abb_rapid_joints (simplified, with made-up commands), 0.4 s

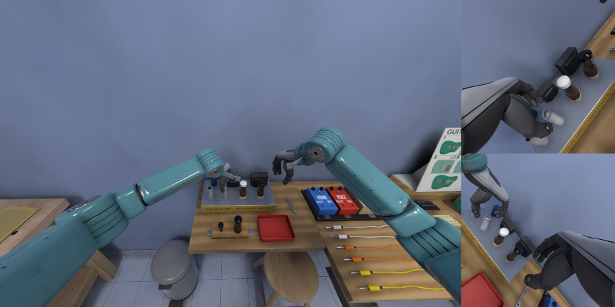R joints 55 36 -40 105 43 -88 31, 541 -197 219, 0 0 -100, 98 21 0, 38, tips 15 20 124, 24 73 125, 6 73 125. L joints 68 11 -70 75 34 -71 49, 590 14 133, 0 0 -100, -98 21 0, 45, tips 15 -17 124, 24 -76 125, 7 -77 125. Torso joints 384. Base. Camera 132 -2 608, 82 -2 -57, -2 -100 0
T_ROB_R: MoveAbsJ [55.3,36.2,-39.8,105.5,42.7,-87.9,31.4], v10, fine, tool0;
T_ROB_R: g_MoveTo 37.9;
T_ROB_R: Set_thumb [15.1,20.1,124.3];
T_ROB_R: Set_index [23.7,73.1,125.4];
T_ROB_R: Set_middle [6.1,73.0,125.3];
T_ROB_L: MoveAbsJ [68.3,11.3,-70.1,75.4,34.4,-70.7,49.3], v10, fine, tool0;
T_ROB_L: g_MoveTo 44.9;
T_ROB_L: Set_thumb [15.3,-16.7,124.3];
T_ROB_L: Set_index [23.6,-76.4,125.4];
T_ROB_L: Set_middle [6.8,-76.7,125.3];
Set_torso [384.1];
Set_base [0.0,0.0,0.0];

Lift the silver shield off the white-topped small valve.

T_ROB_R: g_MoveTo 38.1;
T_ROB_R: Set_thumb [15.3,19.7,124.5];
T_ROB_R: Set_index [23.9,73.4,124.7];
T_ROB_R: Set_middle [6.0,73.2,125.4];
T_ROB_L: MoveAbsJ [66.3,10.6,-70.7,72.9,32.7,-67.8,49.3], v60, fine, tool0;
T_ROB_L: g_MoveTo 20.1;
T_ROB_L: Set_thumb [15.3,-29.7,124.3];
T_ROB_L: Set_index [23.6,-63.0,125.5];
T_ROB_L: Set_middle [6.8,-63.5,125.4];
